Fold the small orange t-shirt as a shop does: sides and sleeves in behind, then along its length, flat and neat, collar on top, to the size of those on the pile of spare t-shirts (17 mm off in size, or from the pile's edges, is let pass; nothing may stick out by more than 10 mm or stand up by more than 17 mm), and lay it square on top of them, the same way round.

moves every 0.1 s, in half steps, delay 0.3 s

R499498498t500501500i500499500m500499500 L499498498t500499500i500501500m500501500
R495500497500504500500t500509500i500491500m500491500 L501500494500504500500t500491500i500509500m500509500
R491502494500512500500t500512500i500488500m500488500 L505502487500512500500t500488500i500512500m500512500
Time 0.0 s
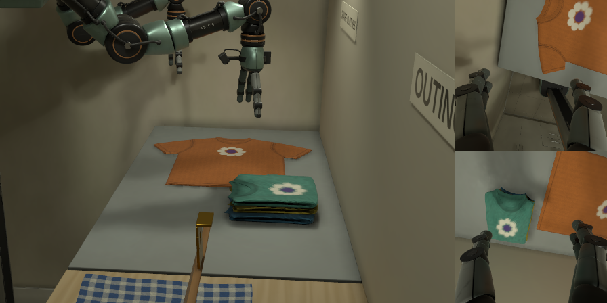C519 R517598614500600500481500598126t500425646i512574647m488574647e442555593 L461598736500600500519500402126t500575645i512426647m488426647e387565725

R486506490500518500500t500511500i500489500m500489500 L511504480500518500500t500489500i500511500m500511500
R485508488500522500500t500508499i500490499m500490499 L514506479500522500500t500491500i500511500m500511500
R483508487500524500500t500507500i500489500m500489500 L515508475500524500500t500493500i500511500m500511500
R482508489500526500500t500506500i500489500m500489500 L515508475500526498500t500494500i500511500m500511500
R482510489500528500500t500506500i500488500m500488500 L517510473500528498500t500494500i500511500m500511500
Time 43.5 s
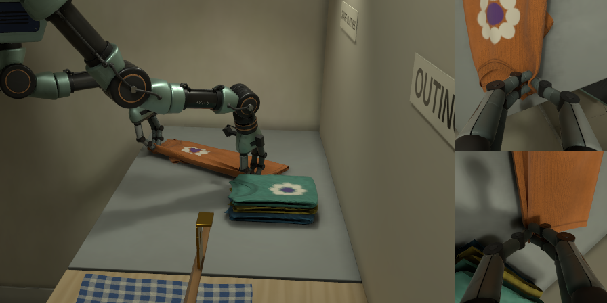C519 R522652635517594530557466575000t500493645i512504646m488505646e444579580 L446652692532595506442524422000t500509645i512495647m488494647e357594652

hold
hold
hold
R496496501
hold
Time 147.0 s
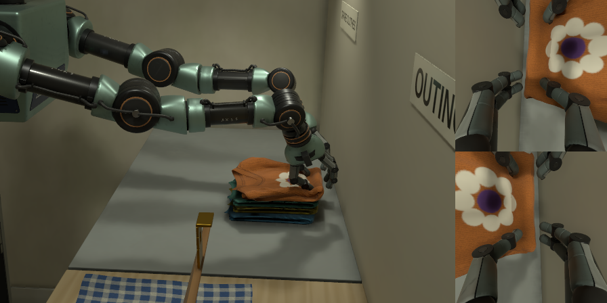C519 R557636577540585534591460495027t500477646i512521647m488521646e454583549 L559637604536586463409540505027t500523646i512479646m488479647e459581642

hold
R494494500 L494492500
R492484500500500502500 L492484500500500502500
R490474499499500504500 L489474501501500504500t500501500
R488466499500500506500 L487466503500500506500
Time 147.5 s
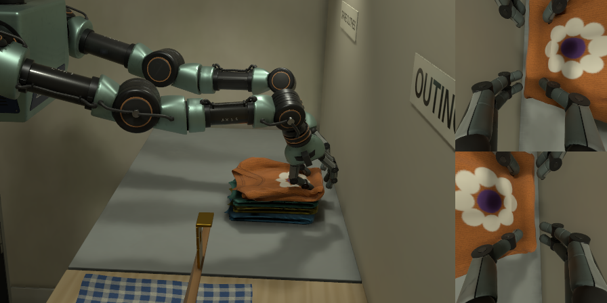C519 R557636577540585534591460495026t500478645i512521647m488521646e454583549 L559637604536586463409540505026t500521645i512479646m488479647e459581642

R484464500500500508500 L484462504500500508500
R480464497500500508500 L480462505500500508500
R476462498502500509500 L475462508500500508500
R472464495501500511500 L473466510499500510500
R470464494501500511500 L472464511501500511500
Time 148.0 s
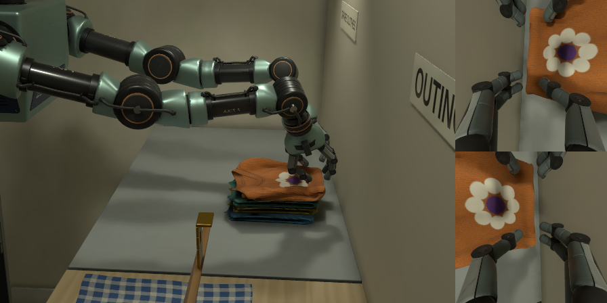C519 R556631577536587533593464495026t500478645i512521647m488521646e455581549 L557631604532587463407536505026t500522645i512479646m488479647e460579642

R469466494499500510500 L468466512501502511500
R464470495499500510500 L464470513501500511500
R460472494501500511500 L461472515501500511500
R458476493501500511500 L461474517499500510500
R457480491501500511500 L460480519499500510500
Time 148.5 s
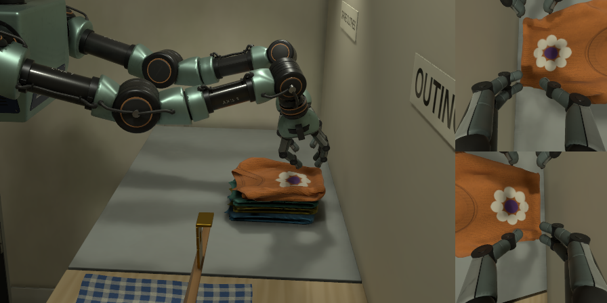C519 R549621575528590534596473494026t500478645i512521647m488521646e454583549 L550621607523590463404527506027t500522645i512479646m488479647e459582642

R459482492499500510500 L460482519501500511500
R459484490500500508500 L460486519501500511500
R461488492500500508500 L463488517500500508500
R465492493500498508500 L467492516500502506500
R472492495500498506500 L472492511500502506500
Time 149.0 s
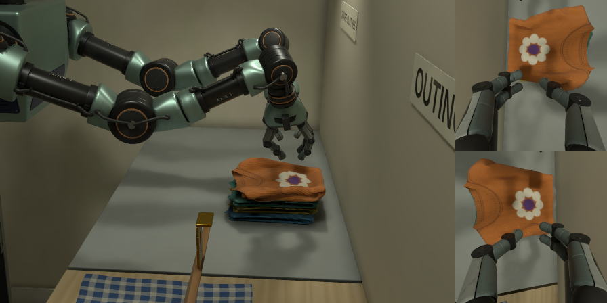C519 R540616573520592534598481494026t500478645i512521647m488521646e452588549 L542616611516592464402519505027t500522645i512479646m488479647e457588644

R485496496 L484496506
R494498499
hold
hold
hold
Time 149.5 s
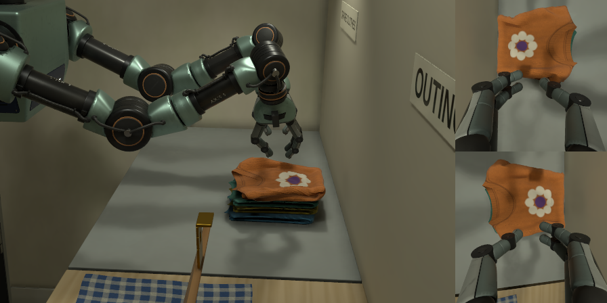C519 R532614572515593535599486495026t500478645i512521647m488521646e450592548 L534614614511593464401514506027t500522645i512479646m488479647e455592645

hold
L498496500
hold
L498498500
hold
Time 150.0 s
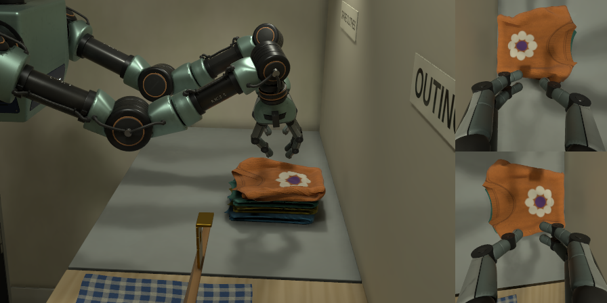C519 R532614572515593535599486495026t500478645i512521647m488521646e450592548 L535614614510593464401514506027t500522645i512479646m488479647e456592645

hold
L495500513496500499500
L492500525492500500500
L491504535487500503500
L491508537487502503500
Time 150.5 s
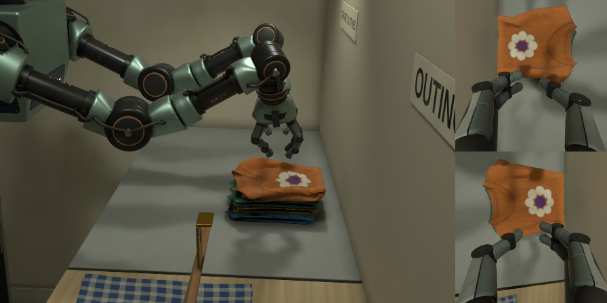C519 R532614572515593535599486495026t500478645i512521647m488521646e450592548 L535614614510593464401514506027t500522645i512479646m488479647e456592645

L490512539485502502500
L488512538483502502500
L488516540481502503500
L488520538481502503500
L489526536481502503500
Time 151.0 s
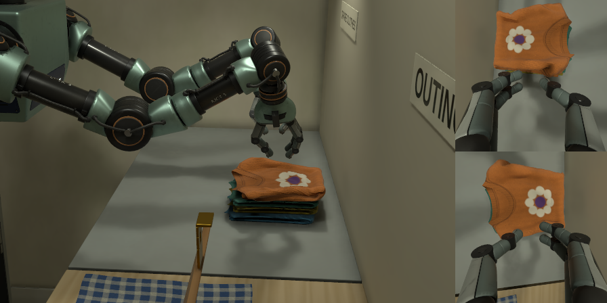C519 R532614572515593535599486495026t500478645i512521647m488521646e450592548 L533617623509588453401513506027t500522645i512479646m488479647e455596653

L488528532481502503500
L486534530480502505500
L489534526481502503500
L488540522481502503500
L489540518481502503500
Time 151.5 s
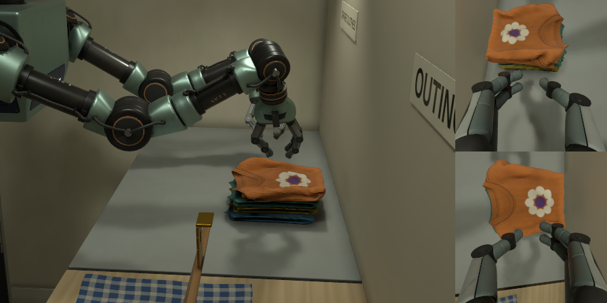C519 R532614572515593535599486495026t500478645i512521647m488521646e450592548 L530622632505579440401511505027t500522645i512479646m488479647e451601665

L488544514483502504500
L489542510483502502500
L490542506485502502500
L491538504485500502500
L491536502487500503500
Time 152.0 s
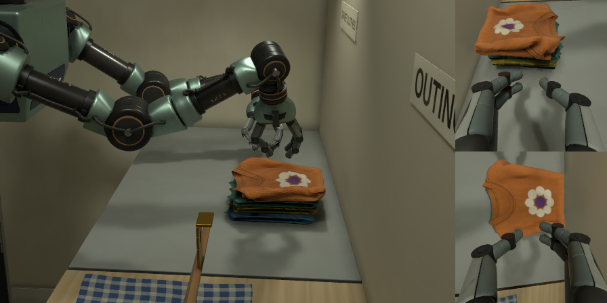C519 R532614572515593535599486495026t500478645i512521647m488521646e450592548 L528634637501567426400508506027t500522645i512479646m488479647e448604673

L492530500489500501500
L494516499
L496504499
hold
hold
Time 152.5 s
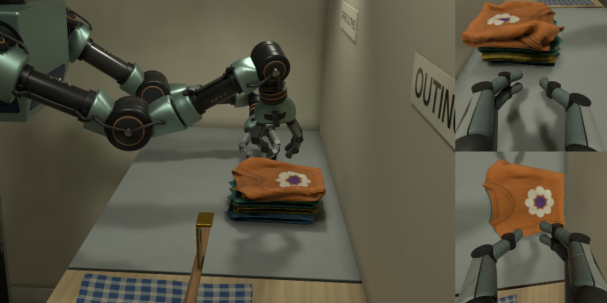C519 R532614572515593535599486495026t500478645i512521647m488521646e450592548 L526644638499557418400507506027t500522645i512479646m488479647e448604675

Lt500496501i500494501m500495501
Li500493502m500493502
Lt500496500i500493501
Lt500496500i500493501m500493501
Li500493501m500493501
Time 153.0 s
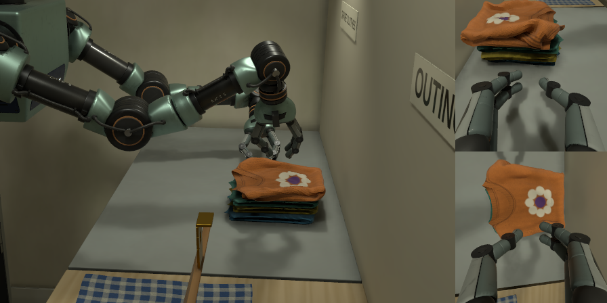C519 R532614572515593535599486495026t500478645i512521647m488521646e450592548 L526644638499557418400507505027t500521646i512476647m488477647e447604675

Li500493501m500493501
Li500493501m500493501
Li500493501m500493501
Li500493500m500493500
Li500493500m500493500
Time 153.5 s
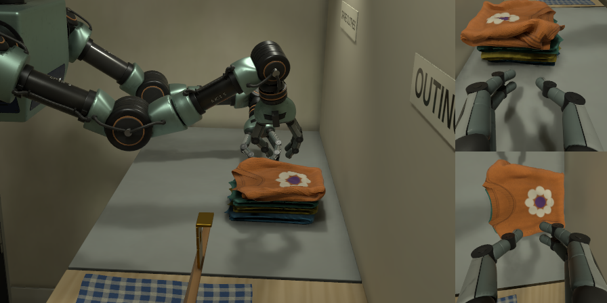C519 R532614572515593535599486495026t500478645i512521647m488521646e450592548 L526644638499557418400507506033t500516646i512466649m488467650e447604675

Li500493500m500493500
Li500493500m500493500
Li500493500m500493500
Li500493500m500493500
Li500493499m500493499
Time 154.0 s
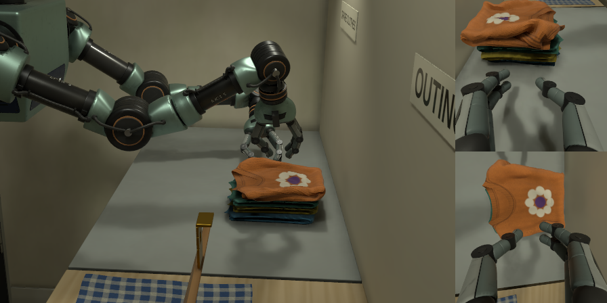C519 R532614572515593535599486495026t500478645i512521647m488521646e450592548 L526644638499557418400507506042t500516646i512456649m488457650e447604675

Li500493499m500493499
Li500493499m500493499
Li500493499m500493499
Li500493499m500493499
Li500493499m500493499
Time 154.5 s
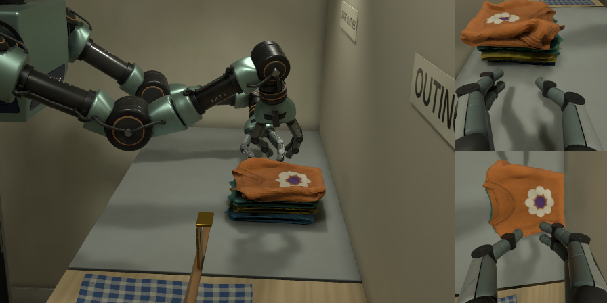C519 R532614572515593535599486495026t500478645i512521647m488521646e450592548 L526644638499557418400507506052t500516646i512446649m488447649e447604675

Li500493498m500493498
Li500493498m500493498
Li500493498m500493498
Li500493498m500493498
Li500494498m500493498
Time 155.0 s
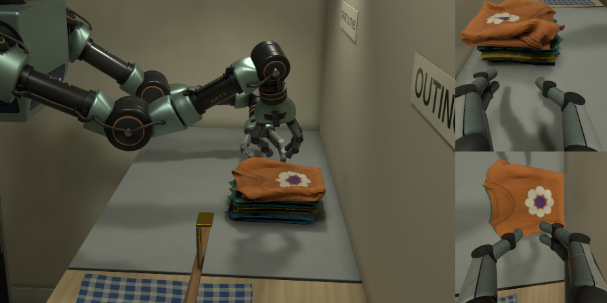C519 R532614572515593535599486495026t500478645i512521647m488521646e450592548 L526644638499557418400507506061t500516646i512437647m488438648e447604675

Li500495499m500493498
Li500496499m500493498
Li500497499m500494498
Li500496499m500495498
Lt500500499m500496498
